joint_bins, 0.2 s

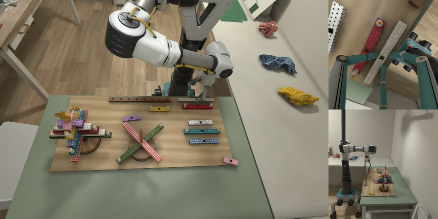R joints 99 23 -111 120 -95 71 97, 332 2 37, 0 0 -100, -100 1 0, 35, tips 0 -24 200, 20 12 199, -21 12 199. Torso joints 331. Base. Camera 823 -270 740, -51 11 -85, 6 99 9

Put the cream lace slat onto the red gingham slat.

126 127 127 128 125 127 129 52 128 128 128 128 128 128 128 128 128 128 128 128 128
